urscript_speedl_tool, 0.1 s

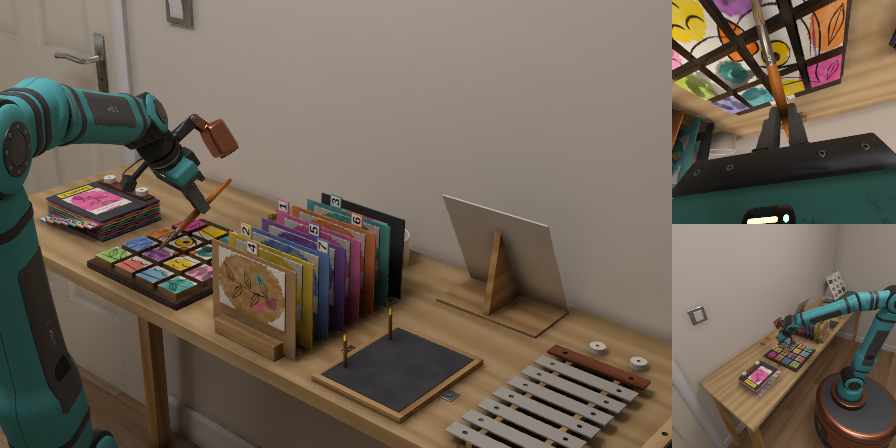R -262 720 1730, 40 86 32, -63 0 77, 12. Camera 817, 0 40 92, 100 0 0

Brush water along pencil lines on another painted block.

speedl(in_tool([-0.004, -0.036, 0.005, 0.00, 0.00, 0.00]), a=5)
rq_move(255)
